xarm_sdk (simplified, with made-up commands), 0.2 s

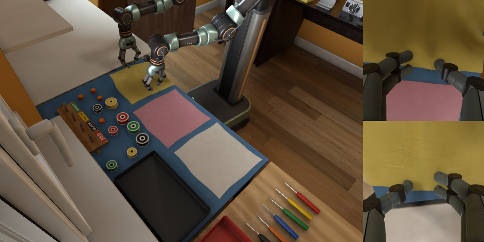R 617 -108 38, 1 15 -99, 100 6 2, 30, tips 0 -24 145, 12 23 146, -12 23 147. L 605 98 38, 4 -14 -99, -100 -6 -3, 30, tips 0 24 146, 12 -23 147, -12 -23 147. Base. Camera 1045 859 837, -40 -49 -77, -81 58 5
right.set_servo_cartesian([616.9, -108.3, 38.1, 178.8, -8.5, 93.4])
right.set_gripper_position(200)
right.move_thumb(0.0, -23.8, 145.3)
right.move_index(11.5, 22.8, 146.0)
right.move_middle(-11.5, 23.0, 146.7)
left.set_servo_cartesian([604.9, 98.4, 38.2, -178.2, -8.2, -87.1])
left.set_gripper_position(203)
left.move_thumb(0.0, 24.4, 145.8)
left.move_index(11.5, -22.9, 146.9)
left.move_middle(-11.5, -22.8, 146.8)
base.move(0.0, 0.0, 0.0)

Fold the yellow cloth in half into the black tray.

right.set_servo_cartesian([615.7, -108.5, 36.8, 179.2, -6.3, 92.5])
right.set_gripper_position(203)
right.move_thumb(0.0, -24.2, 145.4)
right.move_index(11.5, 23.2, 146.1)
right.move_middle(-11.5, 22.9, 146.4)
left.set_servo_cartesian([608.3, 98.3, 37.7, -178.6, -6.2, -88.0])
left.move_thumb(0.0, 24.6, 145.8)
left.move_index(11.5, -22.7, 147.0)
left.move_middle(-11.5, -22.6, 146.9)
base.move(0.0, 0.2, 0.0)
